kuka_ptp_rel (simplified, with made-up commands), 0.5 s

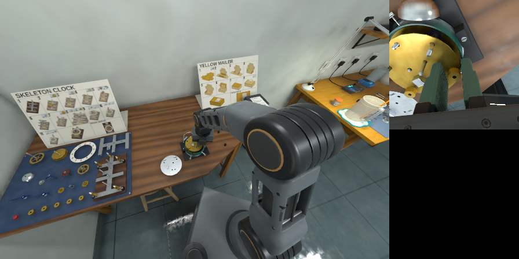R joints -40 18 116 0 45 -155, 363 258 73, 0 0 -100, 25 -97 0, 20. Torso joints 472. Base. Head 17 52. Camera 12 189 643, 59 18 -79, 29 -96 0

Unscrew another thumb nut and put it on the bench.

PTP_REL {A1 0.00, A2 -0.11, A3 0.21, A4 -0.15, A5 -0.33, A6 64.27}
